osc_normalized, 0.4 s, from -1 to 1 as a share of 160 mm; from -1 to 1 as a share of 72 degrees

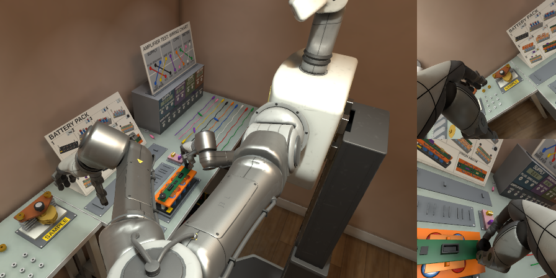R 462 -103 102, 0 -1 -100, 85 -52 1, 9, tips 16 33 134, 17 70 135, 7 48 68, -11 46 60. L 464 402 424, 0 0 -100, -100 0 0, 104, tips 9 10 133, 25 -112 135, 7 -113 135, -11 -113 131. Base. Camera -19 739 1013, 33 -71 -62, -89 -46 5

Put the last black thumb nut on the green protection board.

[0.003, 0.005, 0.011, 0.005, -0.003, 0.328, 0.80, -0.007, -0.040, 0.001, -0.006, 0.056, 0.012, 0.000, 0.000, 0.000, 0.000, 0.000, 0.000, 0.000, 0.000, 0.000, 0.000, 0.000, 0.000, -1.00, 0.000, 0.000, 0.000, 0.000, 0.000, 0.000, 0.000, 0.000, 0.000, 0.000, 0.000, 0.000, 0.000, 0.000, 0.000]
